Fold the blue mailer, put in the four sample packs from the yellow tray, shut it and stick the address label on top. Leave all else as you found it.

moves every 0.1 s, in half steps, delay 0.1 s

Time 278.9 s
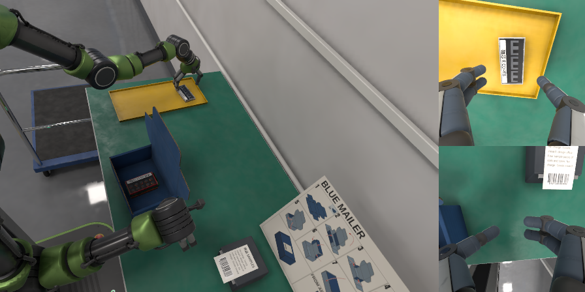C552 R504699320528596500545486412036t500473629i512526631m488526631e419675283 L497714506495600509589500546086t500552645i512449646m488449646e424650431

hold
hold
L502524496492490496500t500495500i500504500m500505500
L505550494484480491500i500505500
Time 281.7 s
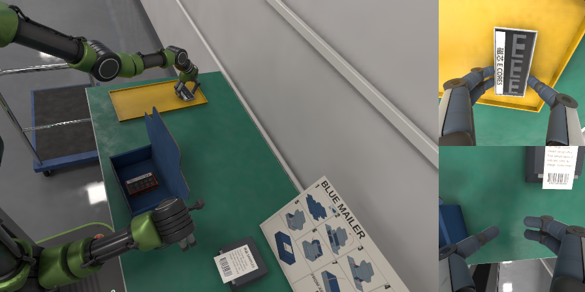C552 R505699320528596499545486412036t500473629i512526631m488526631e419675283 L498723505499600501585500552051t500533645i512465646m488465646e426647433

L472352456519526511500
L456354431519538511500
L440370408515546512500
L419402388510552510500
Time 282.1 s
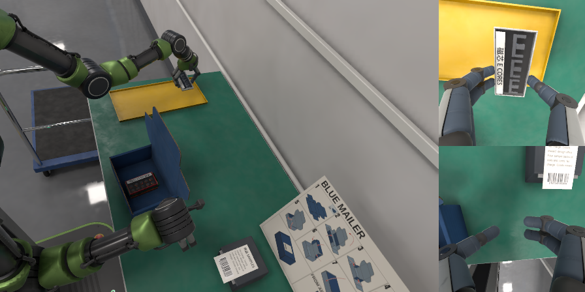C552 R504699320528596500545486412036t500473629i512526631m488526631e419675283 L492701496496599512593500537051t500533645i512465646m488465646e418658422

L403438378506554508500
L388468371503554508500
L381486371500554507500
L378494370497554507500
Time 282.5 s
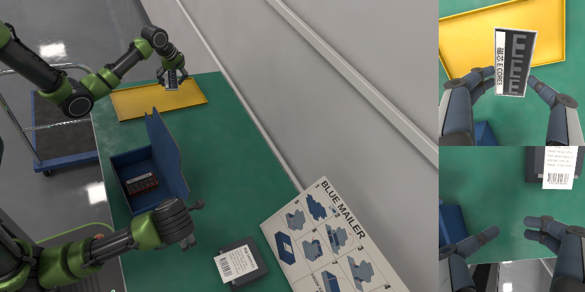C552 R504699320528596500545486412036t500473629i512526631m488526631e419675283 L474693474496598517600503505051t500533645i512465646m488465646e404669408

L378498370496554508500
L378500370495554506500
L378500370495554506500
L377500368495554506500
